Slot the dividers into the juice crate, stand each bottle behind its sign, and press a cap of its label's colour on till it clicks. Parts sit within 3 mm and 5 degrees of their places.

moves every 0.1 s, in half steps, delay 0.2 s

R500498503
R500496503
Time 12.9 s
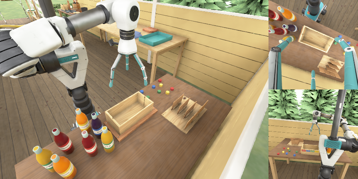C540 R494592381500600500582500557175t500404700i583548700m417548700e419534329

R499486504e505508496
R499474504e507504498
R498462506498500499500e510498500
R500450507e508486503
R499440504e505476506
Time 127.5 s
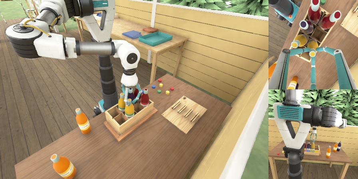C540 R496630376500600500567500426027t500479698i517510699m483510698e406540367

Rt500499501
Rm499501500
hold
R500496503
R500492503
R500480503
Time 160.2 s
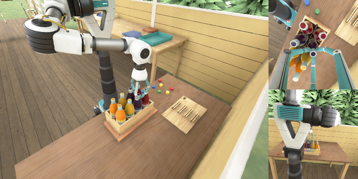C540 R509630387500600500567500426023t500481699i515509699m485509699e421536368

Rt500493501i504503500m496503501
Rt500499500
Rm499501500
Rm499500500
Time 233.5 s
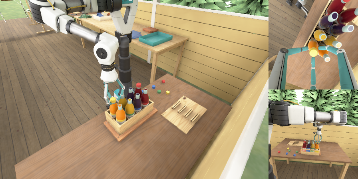C540 R472626377501600498567498426044t500472699i525515699m475514700e396525424

R504452508
R513446517
R532446534
R555448553e519480491
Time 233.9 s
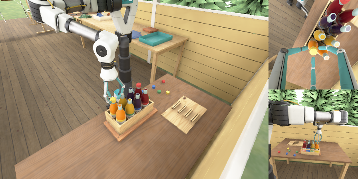C540 R472621377502600498567497426045t500471700i525515699m475514700e395523425

R577452574e527478487
R589462588e541484481
R596474595502500501500e551484478
R599486598
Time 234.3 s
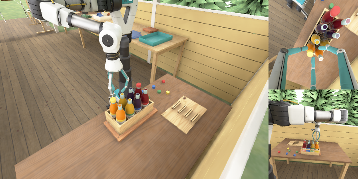C540 R481613386502600498567497426045t500471700i525515699m475514700e399520423

R601496599
R601502599502500501500
R601510599
R599520598e589504476
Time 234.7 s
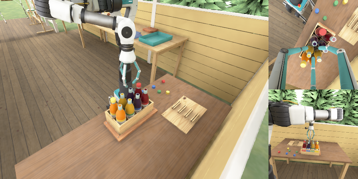C540 R497611401501600498567498426045t500471700i525515699m475514700e411518418

R596534595503500500500
R593550590
R583570583
R572588570
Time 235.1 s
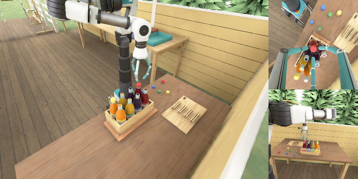C540 R513615417500600499567499426045t500471700i525515699m475514700e427520414

R557606557500500500500e574560497
R543620546e563568502
R530628534e555572506
R523634527e543576509
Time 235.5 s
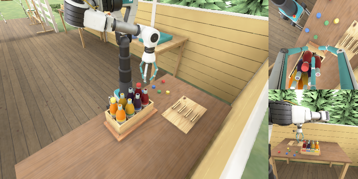C540 R525631428499600500567500426045t500471700i525515699m475514700e442529413

R517632520e538580513
R514630518e535580516
R512616514e530572517
R507594510e521558515
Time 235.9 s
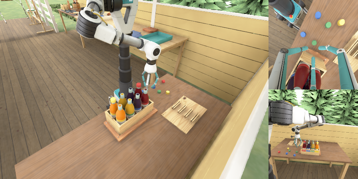C540 R529653432499600500567501426045t500471700i525515699m475514700e449542415

R505564506
hold
R502512504
hold
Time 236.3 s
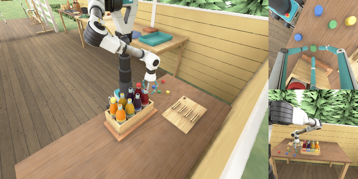C540 R530668433499600500567500426045t500471700i525515699m475514700e453550417

hold
R500498503
hold
hold
R499498502
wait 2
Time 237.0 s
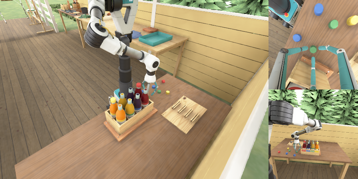C540 R530669433500600500567500426045t500471700i525515699m475514700e453550418

hold
R499512504
R499526504
R499534504
R500530503
R499520502
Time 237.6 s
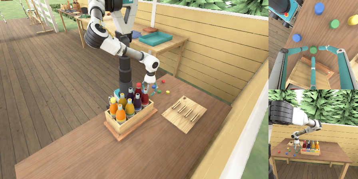C540 R530672433500600500567500426045t500471700i525515699m475514700e453552418

hold
R500502503
hold
hold
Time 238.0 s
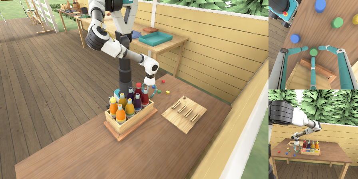C540 R530675433500600500567500426045t500471700i525515699m475514700e454554419

hold
Rt500506500i496498500m505497500
hold
Rt500506500i496498500m505497500
Rt500506500i496498500m505497500
Rt500506500i496497500m505497500
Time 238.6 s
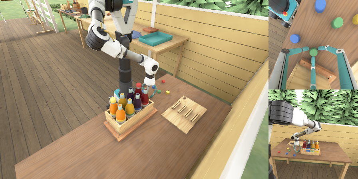C540 R530675433500600500567500426035t500477700i522513699m479512700e454554419

Rt500506500i496497500m505497500
Rt500505498i494497498m506496498
Rt500512495i484491494m516491493
Rt500519492i475485490m525485489
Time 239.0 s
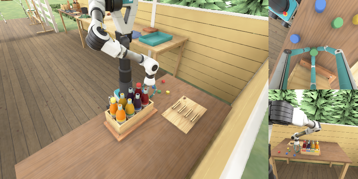C540 R530675433500600500567500426028t500481700i520512700m482510700e454554419

Rt500520493i474484489m526485489
R500486503i473484489m526486489
R499464502t500518494
R498432499e483458485
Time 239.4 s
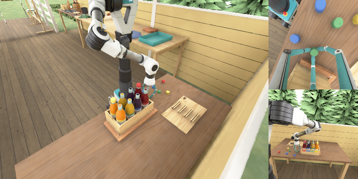C540 R530675433500600500567500426025t500484698i519511699m484509699e453554419

R495402496m526487489e473438480
R492380494e468426479
R489368492e460422480
R484364488e457420484
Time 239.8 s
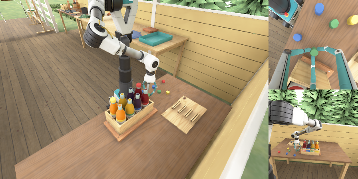C540 R530664432500600500567499426025t500484698i519511699m484509699e450546416

R481362486e455420487
R474364481e450420491
R467366474e442424495
R457374464t500517494i473485488m527488489e430430498
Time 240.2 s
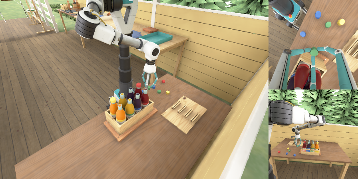C540 R527642430500600499567499426025t500484698i519511699m484509699e443532414

R447384451500500500500e418436504
R435398440
R425412430
R415434423
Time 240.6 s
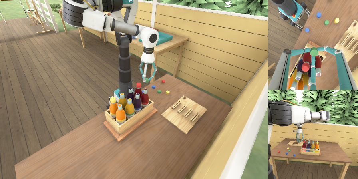C540 R520622423501600499567499426025t500484698i519511699m484510699e430521414

R407454417497500500500
R403476412
R402498411e414504526
R403518412498500499500e424510526
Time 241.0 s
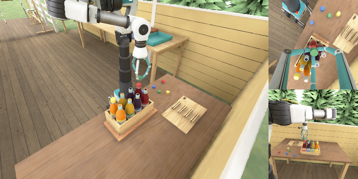C540 R506611410501600499567498426025t500484698i519511699m484510699e414518417

R408532415
R422538428
R440540446
R463532466t500516495i473486489m528488489
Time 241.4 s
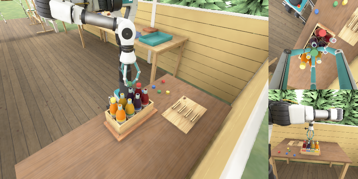C540 R490615395502600499567498426025t500484698i519511699m484510699e402520421

R482518484
hold
hold
hold
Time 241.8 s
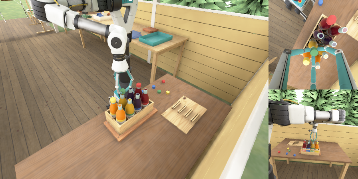C540 R484620389502600499567498426025t500484698i519511699m484510699e400522422

R500498503499500502500
hold
R500500503497500500500
R499502502i472487488m528489488
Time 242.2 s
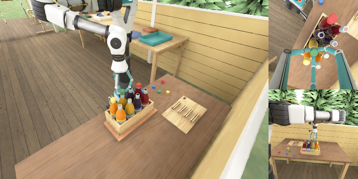C540 R484620388501600498567498426025t500484698i519511699m484510699e400522422

R497506500497500498500
R497508500
R499510502
R500512503
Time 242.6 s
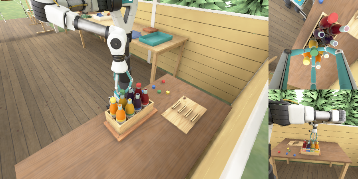C540 R483621388502600497567496426025t500484698i519512699m484510699e399523422

R500514503
R500516503
R500516503
R500514503
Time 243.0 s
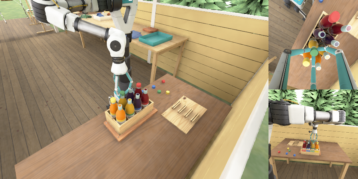C540 R483624388502600497567496426025t500484698i519512699m484510699e399524422

hold
R500504503
R500500503
hold
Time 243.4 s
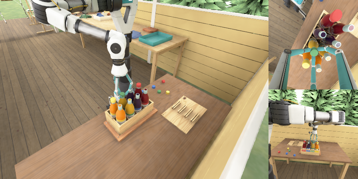C540 R483626388502600496567496426025t500484698i519512699m484510699e400525422

hold
Rt500508498i485493495m515495495
Rt500501500i500500501m500500501
Rt500499500i501500500m499500500
Rt500498500i501501500m499501500
Ri501501499m499501499
Rt500498500i502501500m498501500
Rt500498500i502501500m498501500
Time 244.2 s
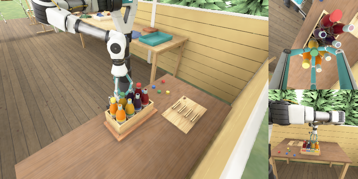C540 R483626388502600497567496426030t500482699i521513699m482511699e400525422

Rt500496500m498501500
Rt500496500i500499500m498501500
Rt500496501i499499500
R500492503m499500500
